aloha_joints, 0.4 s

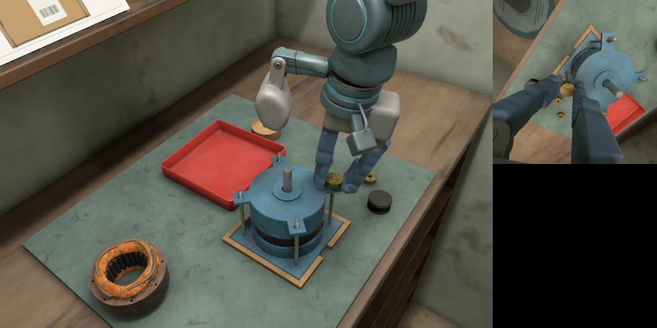R joints 34 25 118 9 30 46, 449 -265 121, 14 0 -99, 99 4 14, 23. Torso joints 248. Camera 412 180 545, 25 -70 -66, -96 -28 -6
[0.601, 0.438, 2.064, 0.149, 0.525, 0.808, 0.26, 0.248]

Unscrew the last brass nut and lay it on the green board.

[0.620, 0.472, 2.006, 0.219, 0.674, -0.206, 0.00, 0.248]
